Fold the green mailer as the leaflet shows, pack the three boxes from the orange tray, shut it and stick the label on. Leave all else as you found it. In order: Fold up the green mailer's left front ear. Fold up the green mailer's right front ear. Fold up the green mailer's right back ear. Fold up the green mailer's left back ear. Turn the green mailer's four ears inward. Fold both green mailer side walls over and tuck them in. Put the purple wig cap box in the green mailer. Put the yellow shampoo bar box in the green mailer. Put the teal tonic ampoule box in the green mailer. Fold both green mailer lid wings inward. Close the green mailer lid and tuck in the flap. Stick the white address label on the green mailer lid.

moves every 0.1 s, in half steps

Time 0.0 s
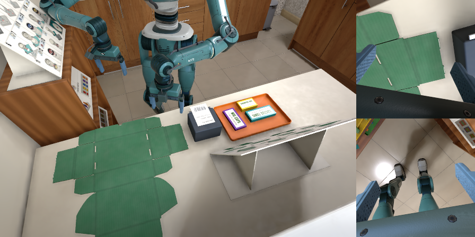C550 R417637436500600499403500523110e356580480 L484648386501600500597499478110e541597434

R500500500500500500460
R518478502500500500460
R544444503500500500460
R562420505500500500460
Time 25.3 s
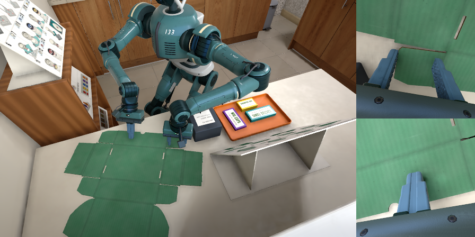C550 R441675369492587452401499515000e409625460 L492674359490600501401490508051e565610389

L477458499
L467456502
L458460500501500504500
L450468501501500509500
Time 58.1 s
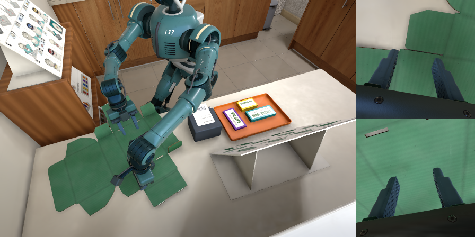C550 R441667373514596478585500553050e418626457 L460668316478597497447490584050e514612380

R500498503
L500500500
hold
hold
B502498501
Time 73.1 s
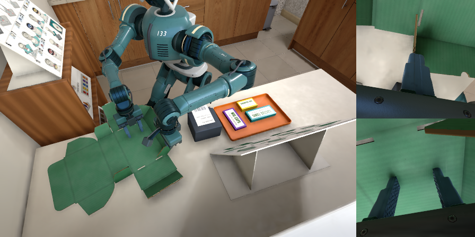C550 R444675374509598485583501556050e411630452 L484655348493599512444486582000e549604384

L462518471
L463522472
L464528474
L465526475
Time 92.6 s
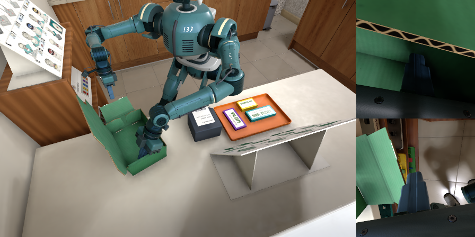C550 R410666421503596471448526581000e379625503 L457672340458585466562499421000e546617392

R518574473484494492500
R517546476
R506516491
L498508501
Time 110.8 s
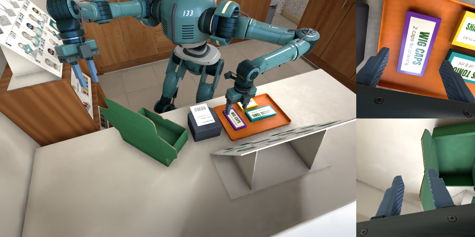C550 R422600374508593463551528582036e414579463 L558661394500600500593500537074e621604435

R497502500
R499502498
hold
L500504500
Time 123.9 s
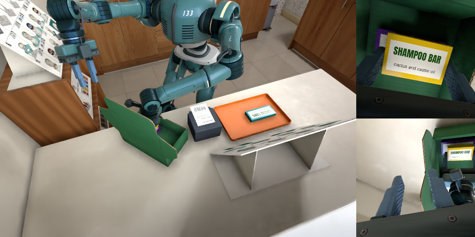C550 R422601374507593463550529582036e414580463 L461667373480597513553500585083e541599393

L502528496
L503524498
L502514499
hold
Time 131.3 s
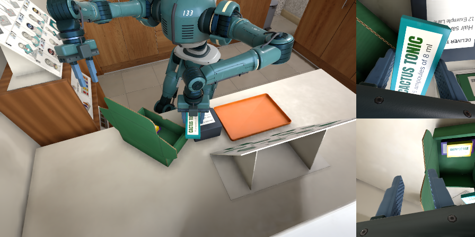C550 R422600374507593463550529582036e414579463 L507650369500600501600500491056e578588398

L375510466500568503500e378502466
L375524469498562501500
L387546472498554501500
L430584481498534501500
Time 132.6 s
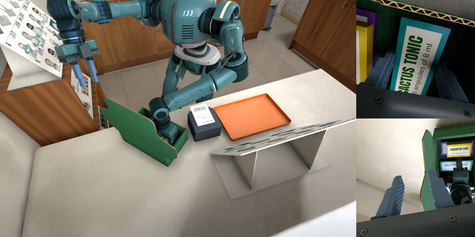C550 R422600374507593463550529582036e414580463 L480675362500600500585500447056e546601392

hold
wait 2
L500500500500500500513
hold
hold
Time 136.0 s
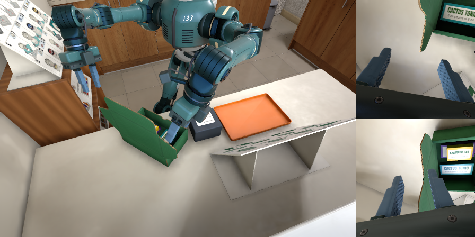C550 R422608374507593463550529582036e414586463 L497609328463592489550530581069e552581397

R500552500e494548502 L500550500e506546498
R500542500e498542501 L500542500e502542499
R500536500e502538499 L500538500e500538500
R500534500e502536499 L500536500e498538501
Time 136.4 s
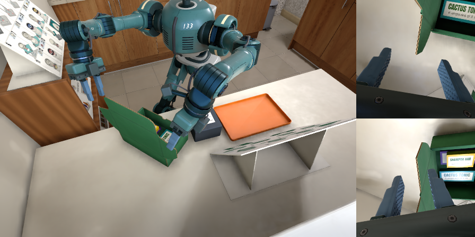C550 R422617374507593463550529582036e413596463 L497619328463592489550530581069e552591396

R500534500e503536500 L500534500e497536502
R500524500e507528500 L500524500e492530503
hold
hold
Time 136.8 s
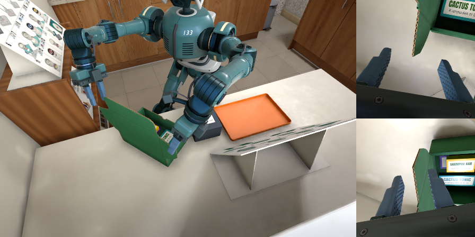C550 R422622374507593463550528582036e414601463 L497624328463592489550530581069e551597397

L500498500
R500502500
hold
R499506498 L497506500500500500466
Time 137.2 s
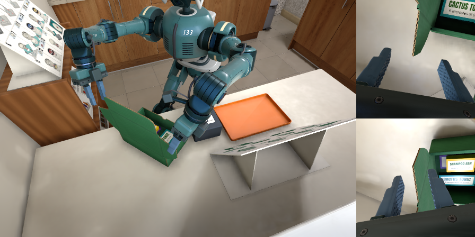C550 R422622374507593463550529582036e414601463 L497623328463592489550530581069e551596397

R500516493 L490518497
R499526488 L487526495
R501530487 L484528494
R501530487 L484528494
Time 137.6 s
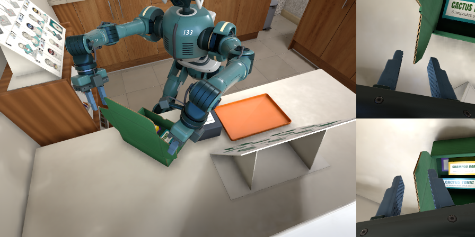C550 R422627372507593463550529582036e414603462 L494629327463592489550530581035e550598396

R501528487 L485530496
R500524490 L488524496
hold
hold
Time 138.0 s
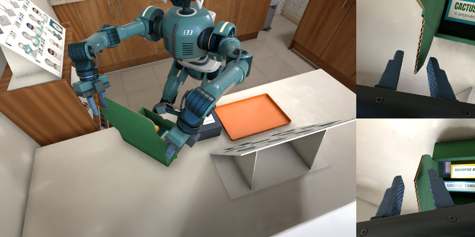C550 R422631370507593463550528582036e415606461 L492633326463592489550530581035e549601395

hold
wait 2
R498500501
hold
hold
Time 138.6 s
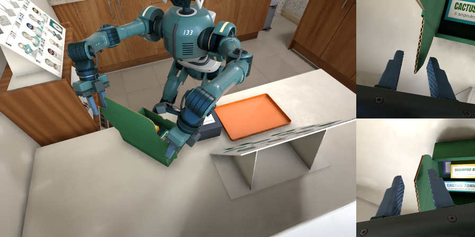C550 R422631370507593463550529582036e415606461 L492633326463592489550530581035e549601395

R500500500
hold
R500500500500500500464 L500500500500500500464
R506500508 L506500508
R511500519 L511500519
R515500524 L516500526
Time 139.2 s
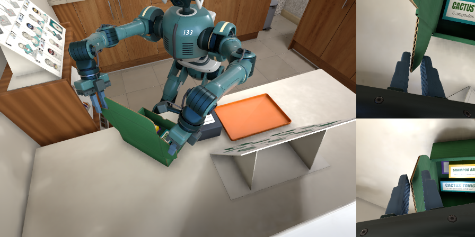C550 R423631372507593463550529582015e412606463 L493633328463592489550530581012e553600395

R515500524 L516500526
R515500524 L516502523
R516500526499502498500 L515500524501498502500
R516502523497518495500 L513504525503480505500
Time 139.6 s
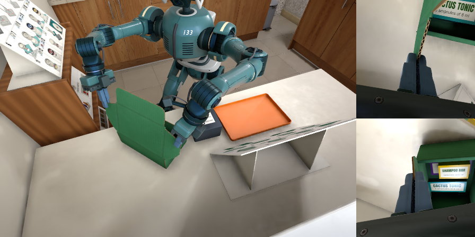C550 R426631377507593463551529581002e406607466 L496633334463592489550529582002e562600396

R516504518493538490500 L511506522507462510500
R517506517492548486500 L508508521509452513500
R519506516492550486500 L505508524509450513500
R519506513492552486500 L503508525509448513500
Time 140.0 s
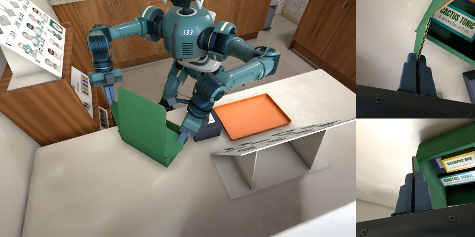C550 R430632381501590456576528559002e401609470 L498634338460590481518528594002e573601399

R521506509492552486500 L500508524509448513500e539496517
R523506508492552486500 L497508524509450513500e530492515
R522504507492552486500 L497506524509450513500
R522504504492552486500 L495506523509450513500
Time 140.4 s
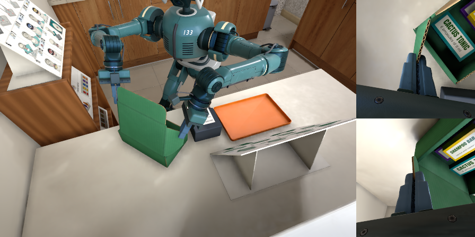C550 R434634383493587452595521525002e400610471 L498635343461587471479522595002e580600401

R524504503494552487500 L492506523508450514500
R524504500494552487500 L489506523508448514500
R523502498494552487500 L487506519509450516500
R522502497492552486500 L484506519509450516500
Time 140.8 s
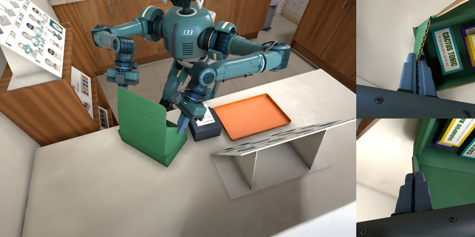C550 R440635384483585451598512486002e405609467 L496636348465585462443513581002e582599403

R524502495491552487500 L484504519508450514500
R524504495489552488500 L484506519506448515500
R524506495486550490500 L487510519502450520500e492484503
R522516504474538499500 L493520522490460524500e515498507
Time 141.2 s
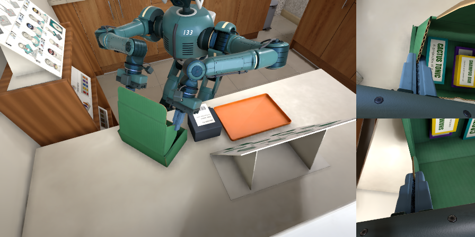C550 R445636382472583452587501450002e411608463 L493637352470583453417501555002e580596403

R522528514464528508500 L503530525475472527500
R518540519458514517500e488532501 L512542524466486529500
R515544521457506523500e491530501 L515550521461494528500
R511548522457502526500e497520500 L513552518459498529500
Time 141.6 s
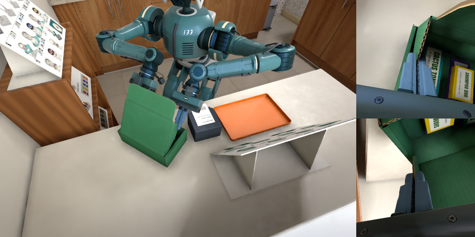C550 R449643386457562435581494441002e410614463 L494645358462562431411495545002e589603405

R508546519457502526500e508506494 L512550516461500528500
R505530511470502516500e508498494 L510534510474500519500
R502512503e505498497 L505516504
Re502498499
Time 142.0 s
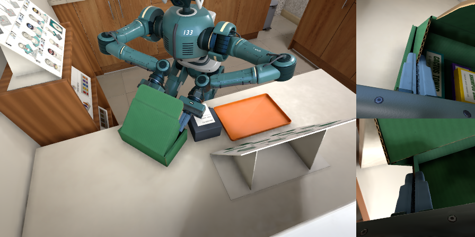C550 R451650389450541424582492443002e411614462 L495651360454540421412492547002e593612405

hold
R499498498498500501534
hold
hold
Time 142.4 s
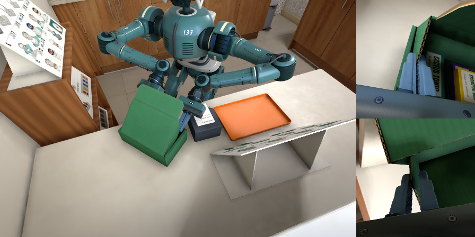C550 R450650389450541424581492443016e411614462 L495651360454540421412492547002e593612405

hold
hold
R500502500
hold
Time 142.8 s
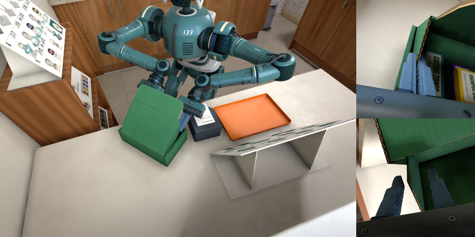C550 R450650389450541424581492443036e411614462 L495651360454540421412492547002e593612405

R501494519508480501500
R501482546520452503500
R476476559534450493500
R446478558547466476500e403470605
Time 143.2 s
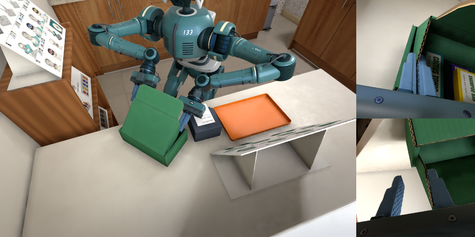C550 R447647398473556422594498466036e398610473 L495651361454540421412492547002e593612405

R448478544542482455500e418486602
R466474529530492435500
R486474515518500426500
R496474508510504424500
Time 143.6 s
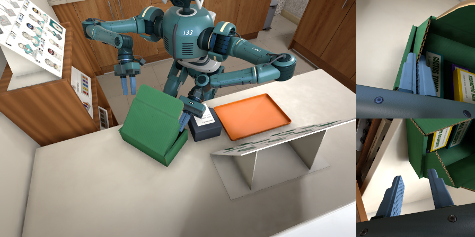C550 R441641404510574434586460468036e384611491 L495651360454540421412492547002e593612406

R501476504507506424500
R504474502509506423500
R509474499510504424500
R512474496510502424500
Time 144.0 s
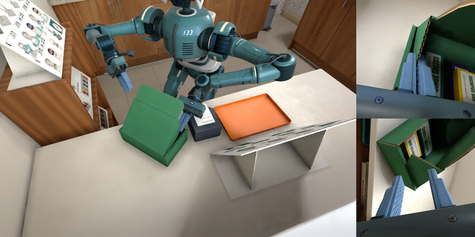C550 R442636404547562437550422462036e379621500 L495651360454540421412492547002e593612406

R514474495510502424500
R517476493513498425500
R520476491513496425500
R524476488514494426500
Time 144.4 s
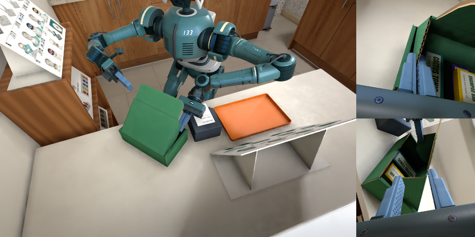C550 R445630403575532442502411454036e380635502 L495651360454540421412492547002e593612406

R525476487516492425500
R524478485516492425500
R527486483509494447500
R535494477504498478500
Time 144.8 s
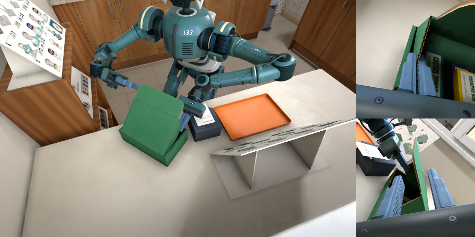C550 R451626399585500448467422446036e385649497 L495651360454540421412492547002e594612406

R541496475
R541500475
R530502484
hold
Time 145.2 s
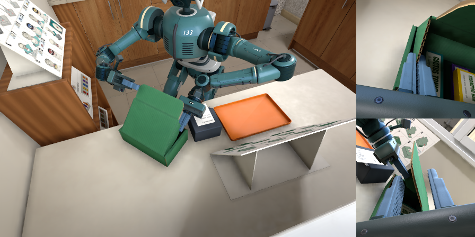C550 R458626395585500448467423446036e388649491 L495651360454540421412492547002e593612406

R502500499
hold
R500500500500500500464 L502504499500498500540
L502504499500498500540
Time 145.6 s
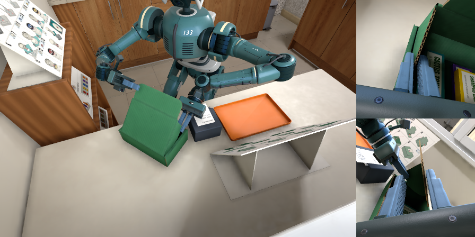C550 R458626395585500448467423446026e388649491 L496652360455540420412492546012e593612405

L499500498501500502540
L499498498500500500540
R500502500 L500498500500500500540
L500500500500500500540
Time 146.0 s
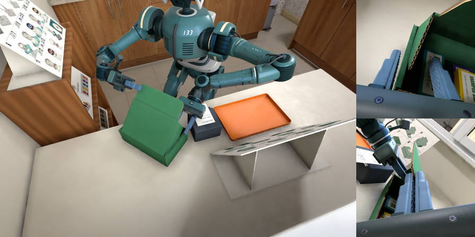C550 R458626395585500448467422446002e388649491 L495652360455540421412492546048e593612405

L500500500500500500536
hold
hold
hold
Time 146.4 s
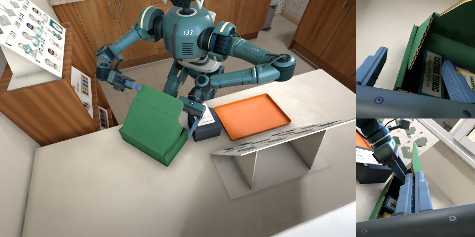C550 R458626395585499448467422447002e388649491 L496652360455540421412492546080e593613405

hold
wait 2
L513494508501516492500
L531488520503540483500
L545486522505550477500
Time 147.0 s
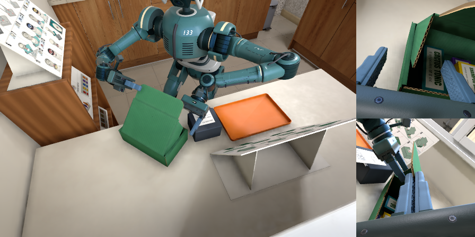C550 R458626395585499448467422447002e388649491 L499651362447544428418497557080e601614411

L550490501509540471500
L553494477512530465500
L548500468514530458500
L538502468515538455500
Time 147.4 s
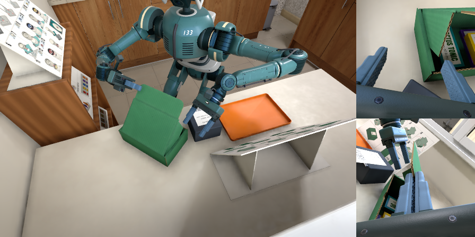C550 R458626395585499448467422446002e388650491 L510649359444563446437509577080e609615419

L519502472514548454500
L496504481511558453500
L478506486509564457500
L472508488507568461500
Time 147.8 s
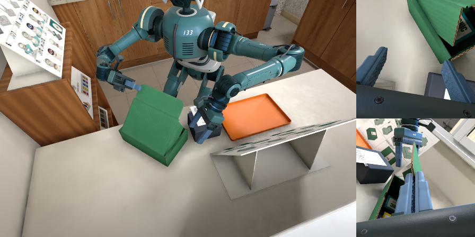C550 R458626395585499448467422446002e388649491 L510650354453584473476517596080e598606410

L472508488508568463500e412460452
L470508489508566463500e402464455
L461512491509566464500
L448524493512566469500
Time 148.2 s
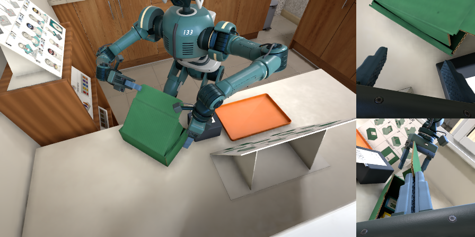C550 R458626395585499448467422446002e388649491 L503652352471596499529510595080e577599400

L445532495514556478500
L467532499507530490500
L490528500
L502526499
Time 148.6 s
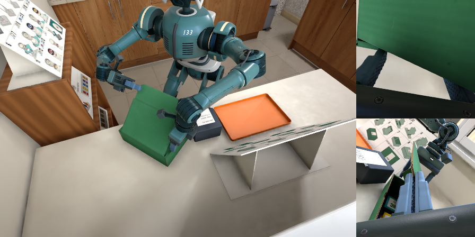C550 R458626395585499448467422446002e388649491 L496658352483598511553500585080e561602396

L502524499
L502524499
hold
hold
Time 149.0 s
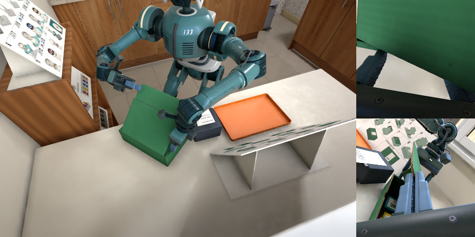C550 R458626395585499448467422446002e388649491 L496658352482598511553501585080e561602395

R508524511484500512500
R517548524468500520500
R520562528461502525500
R519564526460502526500
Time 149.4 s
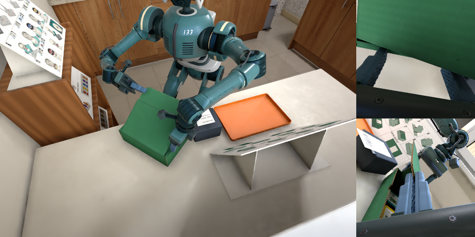C550 R462635400585499447479408467002e389656496 L496658352482598511553500585080e561602395

R515566521460500526500
R513564515456500528500
R506546505450500533500 L503524498
R499520496445500534500
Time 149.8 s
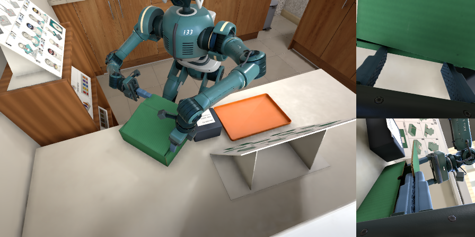C550 R464646403585500447500400500002e393666501 L496658352481598511553501585080e561602395

R495500486442500536500
R491492480441500537500
R487490475439500538500
R486494473438500537500
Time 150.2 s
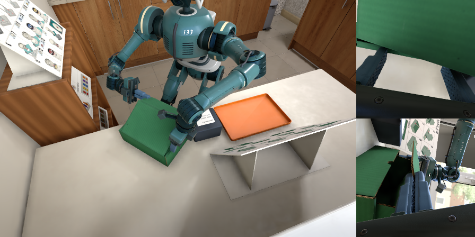C550 R461645400585500448526413542002e396669498 L496658352481598511553500585080e561602395

R486502473439500536500
R487508475439502536500
R488512476439502538500
R489512478443502533500
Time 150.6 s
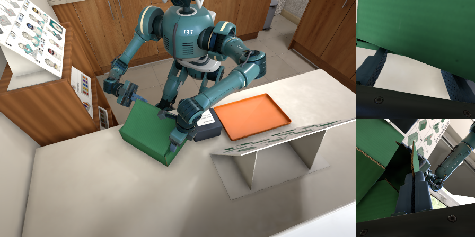C550 R458647395585501448545448573002e401671495 L496658352481598511553500585080e561602395

R494508485463502521500
R500500493489502505500
R505494504520500486500
R510490510539500475500
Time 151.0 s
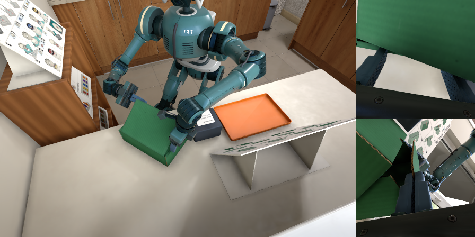C550 R458647395585500447545447572002e402672494 L496658352481598511553500585080e561602395

R509492509531500481500
hold
hold
hold
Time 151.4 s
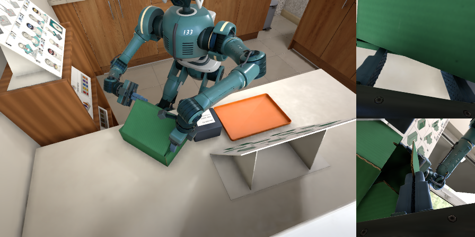C550 R459646396585500447541438566002e400671495 L496658352481598511553500585080e561602395

R470494526498500504540
R441482552498500511540
R440468550503498535540
R467460526504494558537
